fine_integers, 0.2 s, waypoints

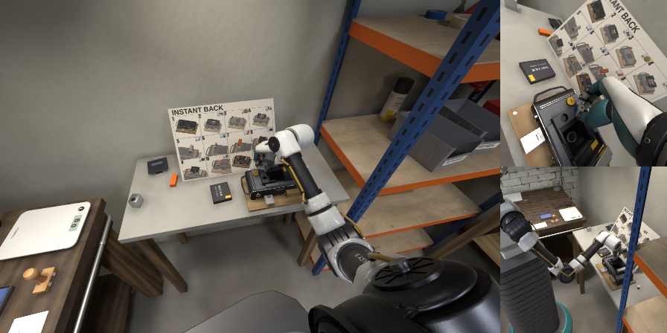R 540 -323 964, 3 3 -100, 94 34 4, 7, tips 15 35 124, 24 56 125, 6 57 125, -10 43 56, -22 42 51. Base. Head -26 46. Camera 66 -40 1537, 63 -30 -72, -44 -90 0
54004,-32260,96450,17962,25745,667,681,1457,3466,12369,2401,5640,12533,566,5654,12500,-987,4302,5590,-2164,4166,5110,0,0,0,-4504,7980

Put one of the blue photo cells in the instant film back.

53961,-32192,96265,17957,25739,675,0,1678,4521,12035,2238,4968,12279,550,5184,12323,-999,4330,5568,-2103,4081,5184,4,-1,2,-4501,7980
